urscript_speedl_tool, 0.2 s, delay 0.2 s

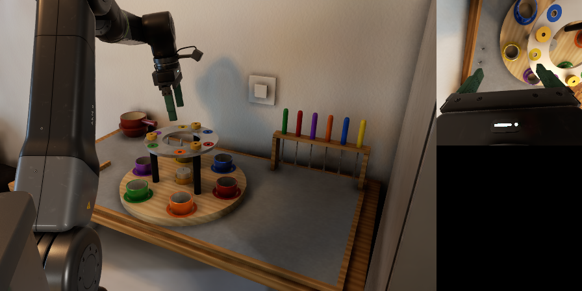R -122 323 942, 13 99 -1, -6 0 -100, 110. Base. Camera 511, 0 42 91, 100 1 0

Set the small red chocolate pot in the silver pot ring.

speedl(in_tool([-0.100, -0.221, 0.017, 0.36, 0.32, -1.44]), a=5)
rq_move(0)
set_base([0.000, 0.000, 0.00])
